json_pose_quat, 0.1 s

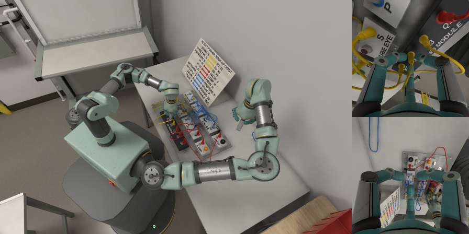R 471 -381 287, 0 0 -100, -58 81 0, 29, tips 0 -23 132, 20 11 132, -19 11 133. L 453 17 58, -2 3 -100, -82 -57 0, 20, tips 0 19 146, 15 -8 145, -15 -9 145. Base. Camera -106 -405 1044, 47 32 -82, 57 -82 0
{"right": {"position": [0.471, -0.381, 0.287], "rotation": [0.000, -0.307, 0.952, 0.001], "gripper": 0.029, "thumb": [0.000, -0.023, 0.132], "index": [0.020, 0.011, 0.132], "middle": [-0.019, 0.011, 0.133]}, "left": {"position": [0.453, 0.017, 0.058], "rotation": [0.009, -0.887, 0.462, 0.017], "gripper": 0.020, "thumb": [0.000, 0.019, 0.146], "index": [0.015, -0.008, 0.145], "middle": [-0.015, -0.009, 0.145]}, "base": [0.000, 0.000, 0.000]}

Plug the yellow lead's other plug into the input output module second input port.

{"right": {"position": [0.471, -0.382, 0.287]}, "left": {"position": [0.453, 0.016, 0.059], "gripper": 0.029, "thumb": [0.000, 0.023, 0.147], "index": [0.020, -0.012, 0.146], "middle": [-0.019, -0.012, 0.147]}}
